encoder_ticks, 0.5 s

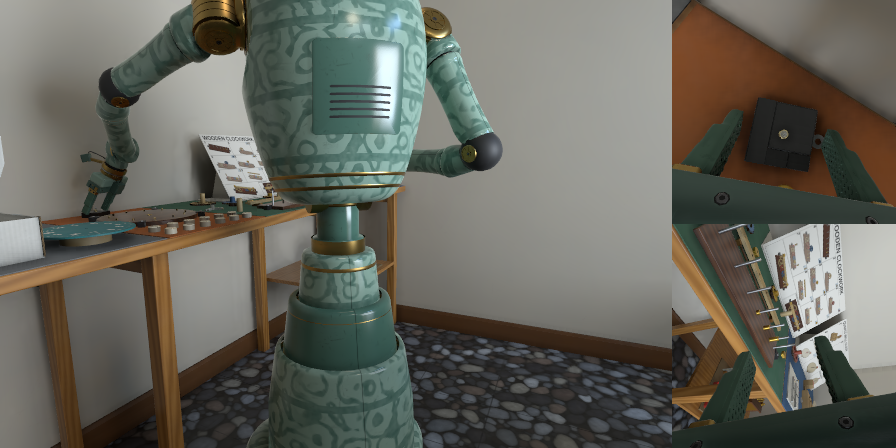R joints -25 16 -11 125 -137 17 -134, 383 -141 929, 87 46 -17, 15 7 99, 55. L joints 64 53 -89 48 70 -57 -83, 527 624 829, 22 48 -85, 91 -42 0, 72. Torso joints 379. Base. Camera -918 270 983, 95 -27 -17, -28 -96 -2
1763,2232,1919,3467,494,2241,524,55,2776,2646,1038,2592,2844,1399,1103,72,379,0,0,2048

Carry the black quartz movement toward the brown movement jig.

1764,2232,1919,3467,495,2241,524,55,2772,2635,1036,2577,2837,1401,1111,50,379,0,0,2048
